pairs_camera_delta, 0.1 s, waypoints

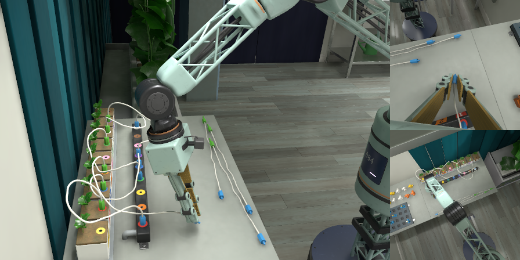R -7 222 1024, 26 88 41, -23 47 -85, 15. Base. Camera 1583, 4 -87 -49

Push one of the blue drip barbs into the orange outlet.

position x=-53 y=-37 z=+5 rotation rx=+10.6 ry=-7.7 rz=+33.0 grip=-15 | base forward=+0 left=+0 turn_left=+0.0
